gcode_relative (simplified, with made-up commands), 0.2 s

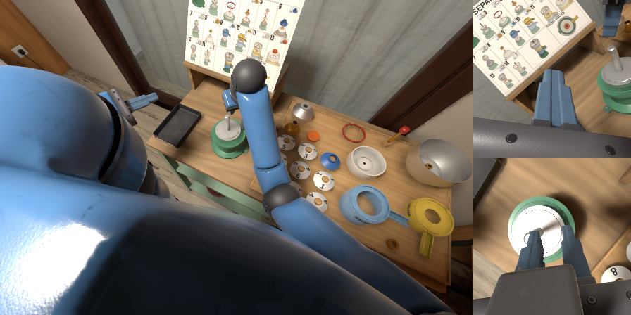R 472 224 224, 30 29 -91, 71 -70 1, 24. L 322 411 323, 92 -33 -21, -39 -63 -67, 0. Base. Camera 85 29 723, 40 20 -90, 45 -89 0

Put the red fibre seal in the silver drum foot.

T1 G91 G1 X24.0 Y-35.5 Z-11.3 A-2.0 B-0.1 C3.2 S24.2
T2 G91 G1 X0.0 Y0.0 Z0.0 A0.0 B0.0 C0.0 S0.2
